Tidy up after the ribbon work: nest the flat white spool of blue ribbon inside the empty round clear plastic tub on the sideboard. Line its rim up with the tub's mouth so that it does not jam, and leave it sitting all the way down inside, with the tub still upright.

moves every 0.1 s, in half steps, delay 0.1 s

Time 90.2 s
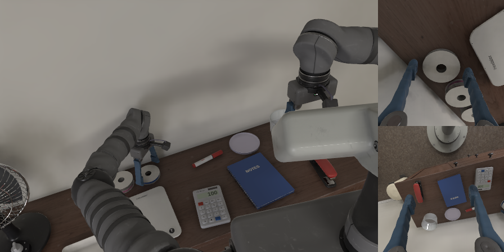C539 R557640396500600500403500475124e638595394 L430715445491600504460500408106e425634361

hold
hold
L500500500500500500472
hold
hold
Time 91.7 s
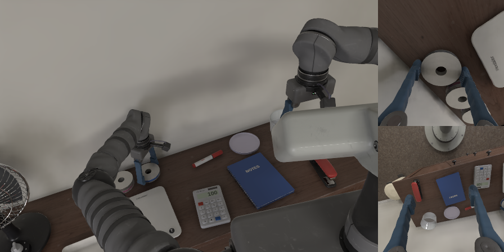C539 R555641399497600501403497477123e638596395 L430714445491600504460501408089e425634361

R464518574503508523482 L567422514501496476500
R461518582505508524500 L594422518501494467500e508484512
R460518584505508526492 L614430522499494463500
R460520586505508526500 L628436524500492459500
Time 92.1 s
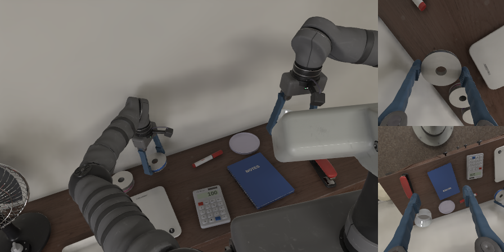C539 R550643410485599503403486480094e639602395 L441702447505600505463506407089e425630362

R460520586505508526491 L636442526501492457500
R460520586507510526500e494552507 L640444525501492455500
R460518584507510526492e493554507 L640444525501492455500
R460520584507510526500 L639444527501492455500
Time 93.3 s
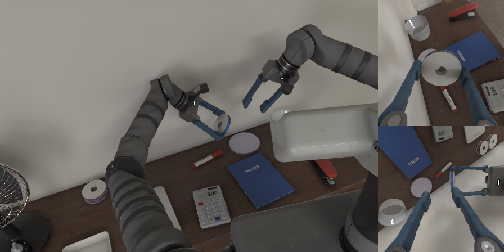C539 R532653451449585514414449491050e632623399 L507675458568573509487524404089e442636372

R482508537503504513500 L561474513503496478500
R489504522 L535484507
R496502511503502505500 L518492504
hold
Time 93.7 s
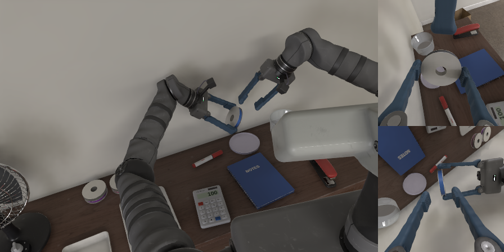C539 R529654457443581517418444492050e630627399 L517671460576565511492526404089e447640373

hold
hold
hold
R491510502500500500497
R481524504500500500492
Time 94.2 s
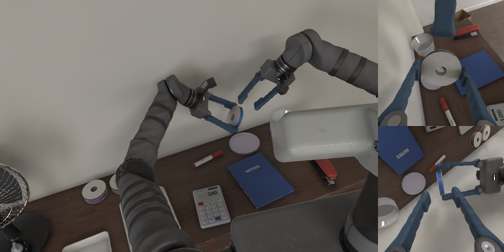C539 R529654458443580518418443492050e630628399 L517671460576564511492526404089e447640373

R468544508e469526504
R459556510500500500490e462532504
R463554511e465530503
R470542508e471522502
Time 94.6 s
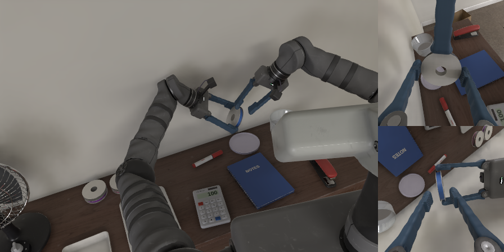C539 R524661459443580517418443492040e627631399 L517671460576564511492526404089e447640373

R482524507
hold
hold
R500502500500500500460
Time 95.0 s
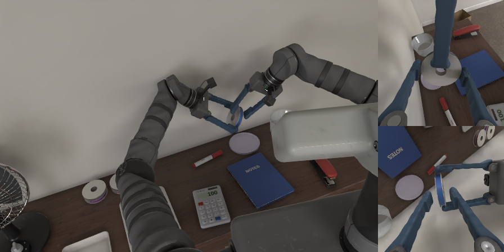C539 R521665460443580517418443492040e623634400 L517671460576564511492526404089e447640373

R500500500
hold
hold
hold
hold
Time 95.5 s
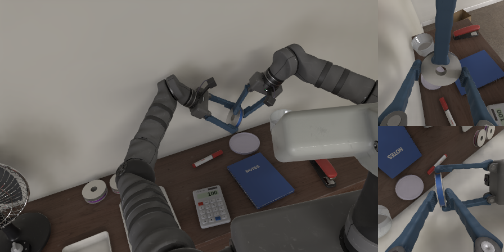C539 R521665460443580517418443492013e623634400 L517671460576564511492526404089e447640373

hold
hold
L500500500500500500523
hold
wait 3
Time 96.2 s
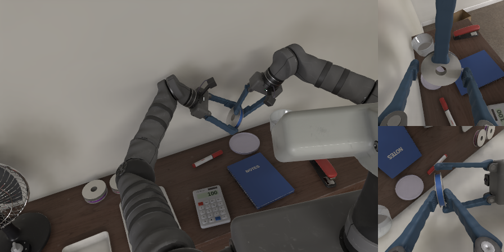C539 R521665460443580517418443492013e623634400 L517671460576564511492526404110e447640373

hold
R505502503500502500500 L494496499
R516504511500504498500 L486488497
R534510523498510498500 L470476496
R555516538496516497500 L455462493
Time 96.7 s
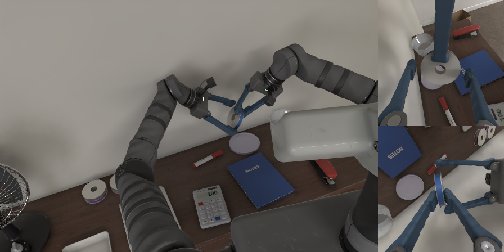C539 R522665460443580518418444493013e623634400 L517670460576564511492526404112e447640373

R579522553495524495500 L446456493
R598530567493530494500 L453458492
R611532576493534494500 L467470493
R618534580491536494500 L482484496
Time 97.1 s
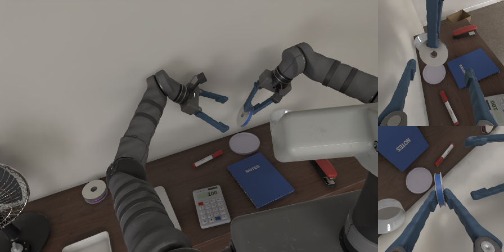C539 R533668468447582522416445503013e628633399 L509664459576564511492526404112e442637371

R620536580491536492500e524500493
R622536580491538492500e517500495
R617534577493536493500
R606530571495532493500
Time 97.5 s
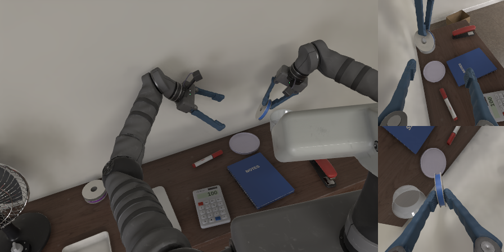C539 R552674480455585527417449523013e632633397 L507662459576564511492526404112e441635371

R586524559495526495500
R564518544497520495500
R541512529499514496500
R521506515
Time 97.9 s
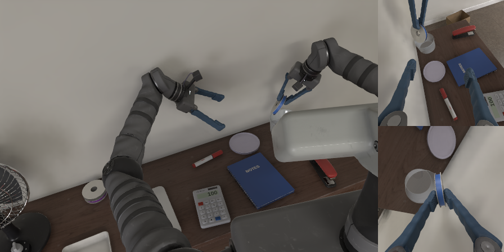C539 R568679491462587531421452538013e632632397 L507662459576564511492526404112e441635371

hold
hold
R502500500
hold
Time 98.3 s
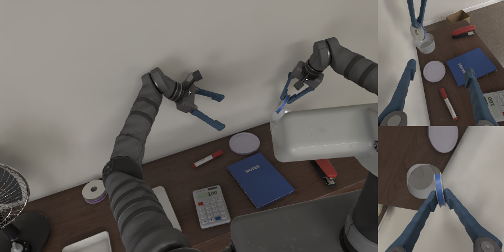C539 R570679492464588532421453540013e632632397 L507662459576564511492526404112e441635371

R500502500
R498510500
R498522500
R496542497
R498560498
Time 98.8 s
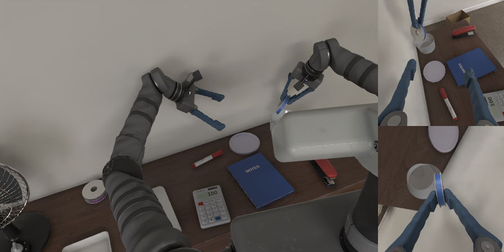C539 R570680492464588532421453540013e632632397 L507662459576564511492526404112e441635371

R498576498
R498582500
R500578500
R500568500
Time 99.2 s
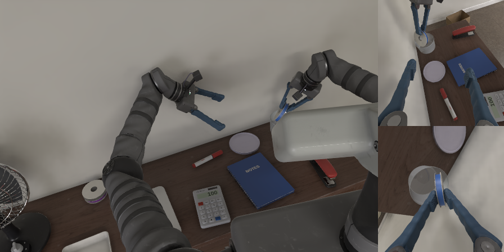C539 R570691492464588532421453540013e631637396 L507662459576564511492526404112e441635371

R500548500
R500534500500500500540
R500516500500500500540
R500508500500500500540
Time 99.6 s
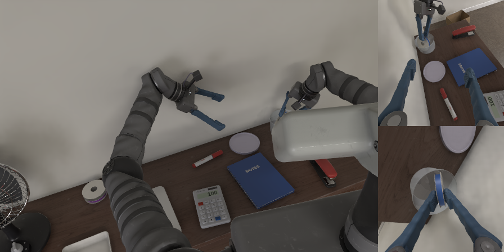C539 R570700492464588532421453540013e630642396 L507662459576564511492526404112e441635371

R500502500500500500540
R500502500500500500540
R500500500500500500532
hold
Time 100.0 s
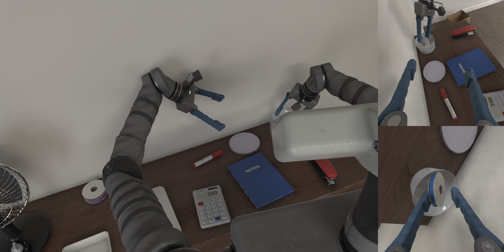C539 R570701492464588532421453540053e630642396 L507662459576564511492526404112e441635371

hold
R500500500498500500500
R500504500495500493500
R500510498493500484500
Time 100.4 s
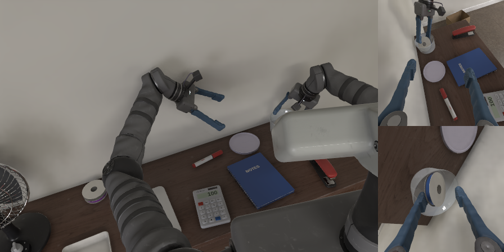C539 R570701492464588532421453540066e630642396 L507662459576564511492526404112e441635371

R500516498487500473500
R502520498483500464500
R504522499480500459500
R507518497482500459500
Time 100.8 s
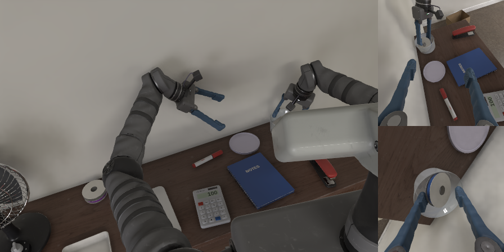C539 R570704491477594525415468543066e622638399 L507662459576564511492526404112e441635371

R509512498485500466500
R507506497489500475500
R505502497
hold
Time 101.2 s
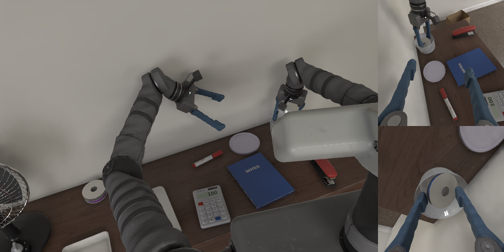C539 R571707491493598517411487544066e605633402 L507662459576564511492526404112e441635371

hold
hold
hold
R500496500
R500492500
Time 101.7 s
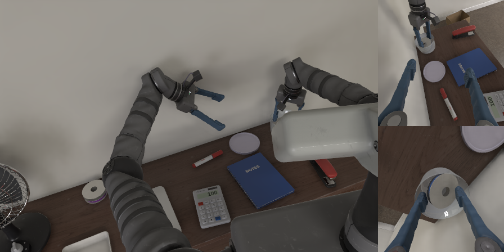C539 R571707491495599516411489545066e602632402 L507662459576564511492526404112e441635371

R502486498
R502486498
hold
R498494498
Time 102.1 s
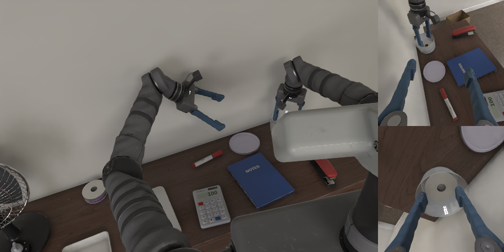C539 R571705491495599516411489545066e604631402 L507662459576564511492526404112e441635371

hold
hold
hold
R500492500
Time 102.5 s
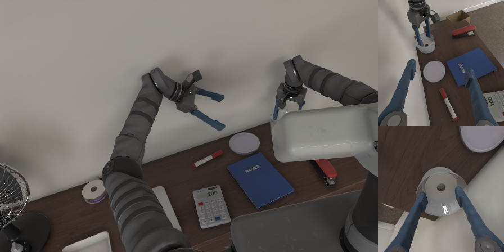C539 R571704490495599516411489545066e604631403 L507662459576564511492526404112e441635371

R500480498
R499454496
R498430491
R498408489e534460505
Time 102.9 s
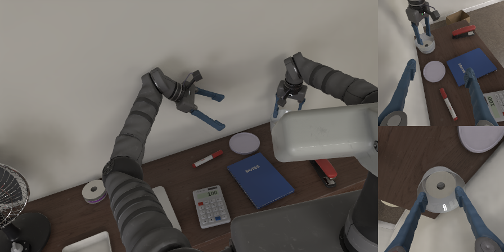C539 R571700490495599516411489545066e606630403 L507662459576564511492526404112e441635371

R497400487e530456504
R498412489
R498432491
R499460494
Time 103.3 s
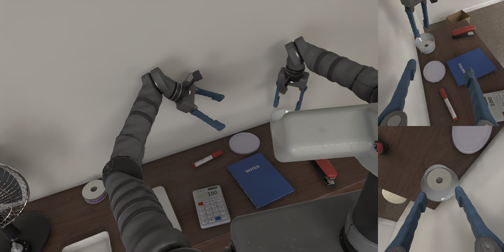C539 R571685488495599516411488545066e611623403 L507662459576564511492526404112e441635371

hold
hold
hold
hold
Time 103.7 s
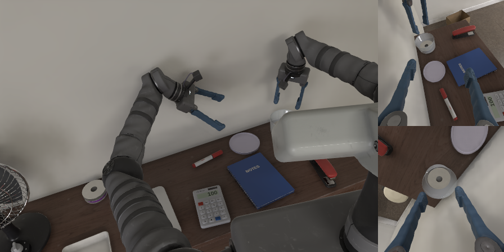C539 R571682488495599516411489545066e612620403 L507662459576564511492526404112e441635371

hold
hold
hold
hold
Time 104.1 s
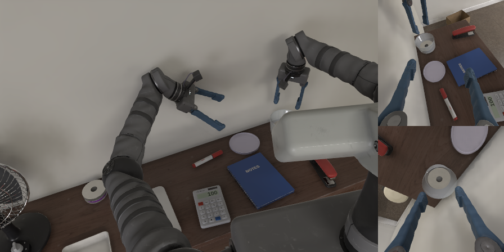C539 R571682488495599516411489545066e612620403 L507662459576564511492526404112e441635371

hold
hold
hold
hold
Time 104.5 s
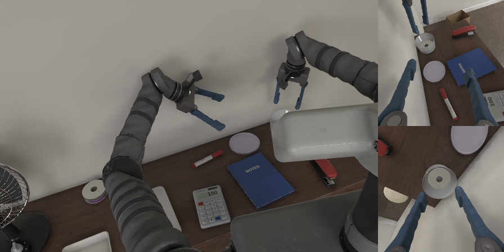C539 R571682488495599516411489545066e612620403 L507662459576564511492526404112e441635371

done
